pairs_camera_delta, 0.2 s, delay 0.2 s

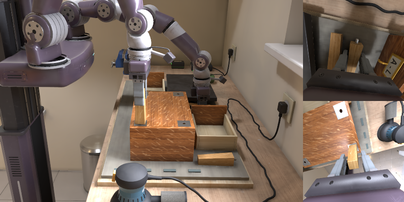R -33 -9 924, 0 92 38, -12 38 -92, 47. L 211 46 1282, 6 92 39, 1 39 -92, 38. Base. Camera 589, 1 -92 -39

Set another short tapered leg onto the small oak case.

R: position x=+0 y=+0 z=+0 | L: position x=+0 y=+0 z=+0 grip=-38 | base forward=+0 left=+0 turn_left=+0.0
